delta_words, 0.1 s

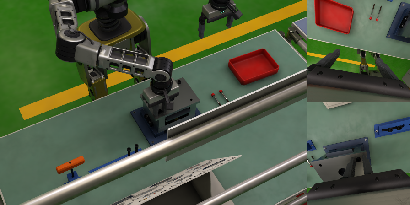R 46 1306 956, 0 100 0, -87 -1 -49, 22. L 250 1243 1282, 0 100 0, -88 0 -47, 110. Base. Camera 2374, 2 80 60, 100 -2 0

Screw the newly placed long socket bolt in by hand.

R right 1 away 1 ccw 29 L right 0 open 1
